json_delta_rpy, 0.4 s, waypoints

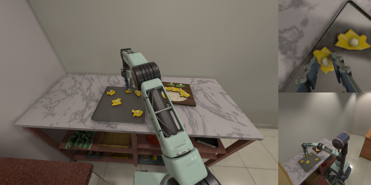R 652 262 43, 1 -1 -100, -64 -77 0, 32. Base. Camera 4 140 583, 74 5 -67, 6 -100 0

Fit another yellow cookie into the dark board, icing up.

{"arm": {"position": {"x": -0.1, "y": 0.1, "z": -1.0}, "rotation": {"roll": 0.1, "pitch": -0.1, "yaw": 0.0}, "grip": 0.10}, "base": {"forward": 0.0, "left": 0.1, "turn_left": 0.0}}
